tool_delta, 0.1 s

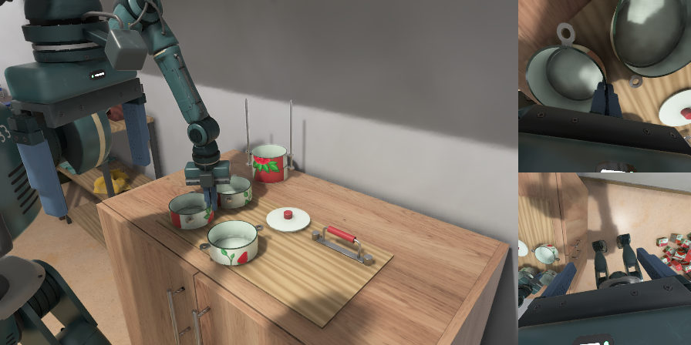R -171 170 361, 0 100 0, -41 0 -91, 110. L -143 508 876, 1 100 1, 100 -1 0, 3. Base. Camera 553, -1 43 90, 100 3 0

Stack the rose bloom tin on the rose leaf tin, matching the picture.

L500500498500500500497 B500500500
